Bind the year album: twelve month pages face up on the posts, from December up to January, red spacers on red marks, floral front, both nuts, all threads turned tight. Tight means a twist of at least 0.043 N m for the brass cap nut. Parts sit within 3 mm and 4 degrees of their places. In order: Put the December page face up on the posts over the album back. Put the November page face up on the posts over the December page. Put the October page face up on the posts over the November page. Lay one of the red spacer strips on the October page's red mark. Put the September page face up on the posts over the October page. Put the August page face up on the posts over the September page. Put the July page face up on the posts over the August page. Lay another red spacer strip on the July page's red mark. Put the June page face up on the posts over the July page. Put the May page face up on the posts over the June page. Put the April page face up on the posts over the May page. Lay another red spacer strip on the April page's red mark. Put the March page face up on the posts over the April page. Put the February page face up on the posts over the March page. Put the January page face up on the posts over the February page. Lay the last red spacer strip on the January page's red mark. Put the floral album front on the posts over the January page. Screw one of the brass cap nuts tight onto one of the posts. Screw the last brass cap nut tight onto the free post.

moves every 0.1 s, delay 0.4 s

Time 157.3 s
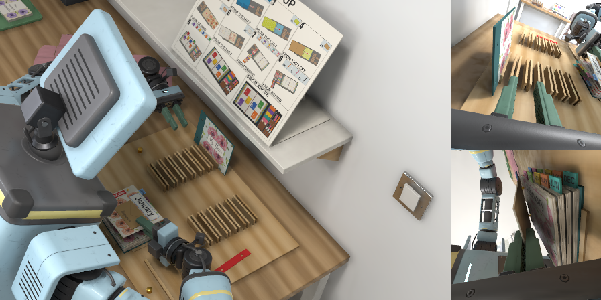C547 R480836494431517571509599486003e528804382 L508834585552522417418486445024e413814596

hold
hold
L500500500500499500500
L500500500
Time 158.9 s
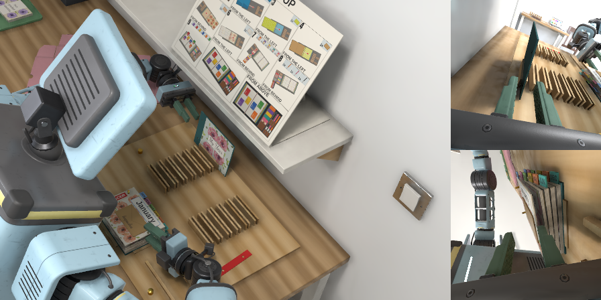C547 R489836484433524570514597480039e525797373 L514834592553515417418484445024e425813591

R541506495479501479500
R542505494479501479500e511476522
R542505494479501479500
R542504494479501479500
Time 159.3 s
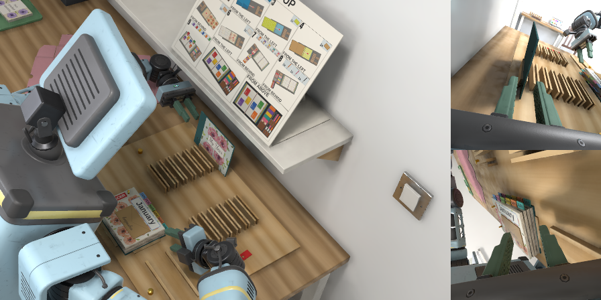C547 R506839482445561557539579453039e528788377 L514834592553515417418484445024e425812591

R541503493479501480500
R540503493479501480500
R536502494482500482500
R527501495486500486500
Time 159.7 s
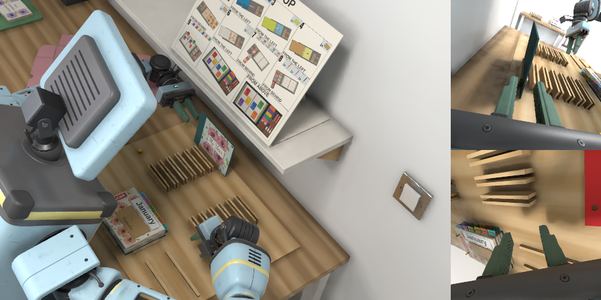C547 R524842479469589534558546433039e533779387 L514834592553515417418484445024e424813592

R517501497491500491500
R507501499495500496500
R501501499
R500500500500500500500
